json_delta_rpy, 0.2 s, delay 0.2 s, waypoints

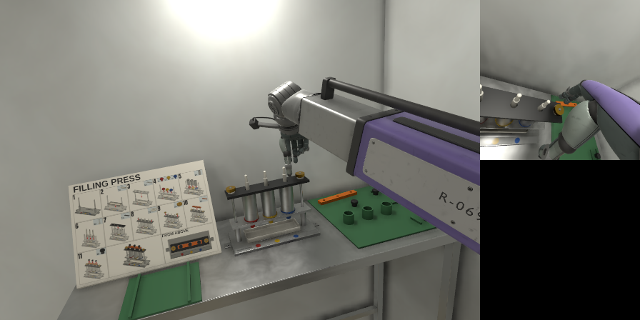R 719 122 1104, 0 0 -100, 90 -43 0, 89, tips 15 -5 122, 24 99 121, 7 99 123, -9 31 79, -18 32 70. Base. Camera 8 356 1366, 95 -12 -29, -16 -98 -14

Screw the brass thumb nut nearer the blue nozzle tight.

{"arm": {"position": {"x": 3.8, "y": -3.7, "z": 0.0}, "rotation": {"roll": 0.1, "pitch": -0.2, "yaw": 8.0}, "grip": 0.77, "thumb": {"thumb_x": 0.0, "thumb_y": 10.0, "thumb_z": 0.0}, "index": {"index_x": 0.0, "index_y": -9.5, "index_z": 2.5}, "middle": {"middle_x": 0.0, "middle_y": -11.0, "middle_z": 0.0}, "ring": {"ring_x": 0.0, "ring_y": -0.2, "ring_z": -0.6}, "little": {"little_x": 0.2, "little_y": 0.3, "little_z": 0.8}}, "base": {"forward": 0.6, "left": 0.3, "turn_left": 0.0}}
